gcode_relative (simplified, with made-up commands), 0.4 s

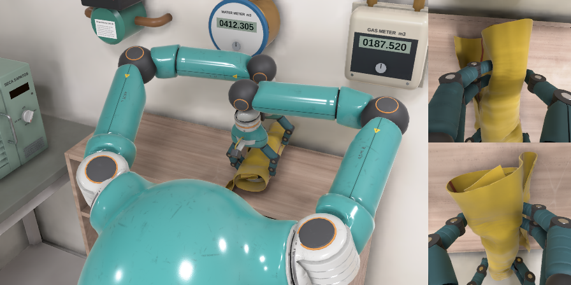R 412 49 61, 25 2 -97, -3 100 1, 66, tips 0 -51 145, 12 32 147, -12 32 147. L 538 55 76, 29 -1 -96, 2 -100 1, 39, tips 0 40 146, 12 -16 148, -12 -16 148. Base. Camera -571 -391 789, 74 42 -52, 47 -88 -3

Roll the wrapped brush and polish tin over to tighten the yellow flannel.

T1 G91 G1 X-1.1 Y35.1 Z16.2 A-0.4 B0.0 C0.0 S51.2
T2 G91 G1 X-0.9 Y32.9 Z15.5 A0.0 B0.0 C0.0 S24.4
T2 M100 (thumb) 0.0 3.7 0.3
T2 M100 (index) 0.0 4.5 0.5
T2 M100 (middle) 0.0 4.9 -0.3
